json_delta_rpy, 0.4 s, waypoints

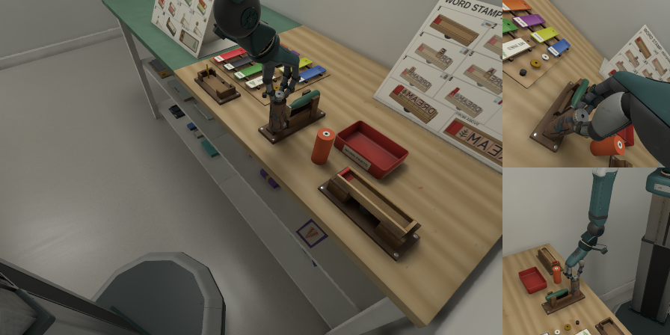R 538 -233 132, 0 0 -100, 89 -46 0, 20, tips 13 29 124, 25 63 126, 8 65 126. Base. Camera 44 -433 502, 55 31 -78, 48 -88 -1

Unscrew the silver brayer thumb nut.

{"arm": {"position": {"x": -0.1, "y": 0.2, "z": -0.4}, "rotation": {"roll": 0.0, "pitch": 0.0, "yaw": 0.1}, "grip": 0.19, "thumb": {"thumb_x": -5.7, "thumb_y": -1.7, "thumb_z": -0.4}, "index": {"index_x": 6.2, "index_y": -2.1, "index_z": -0.6}, "middle": {"middle_x": 4.7, "middle_y": 3.7, "middle_z": -0.5}}}
